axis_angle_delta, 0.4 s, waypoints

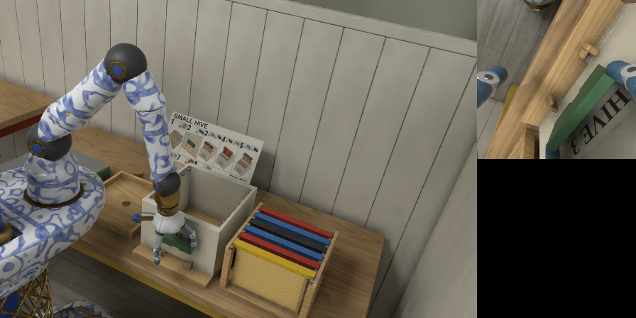R 218 -307 837, 15 1 -99, 98 13 15, 116, tips 0 -64 148, 60 29 146, -61 29 146. Base. Camera -560 -905 1714, 77 41 -49, 53 -84 14

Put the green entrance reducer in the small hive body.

position: 0.5 0.0 -0.1; rotation: 0.08 -1.00 -0.01 5.4; gripper: 10.1; index: -1.3 -0.1 0.2; middle: 1.4 -0.2 0.1
base: 0.0 0.0 0.0
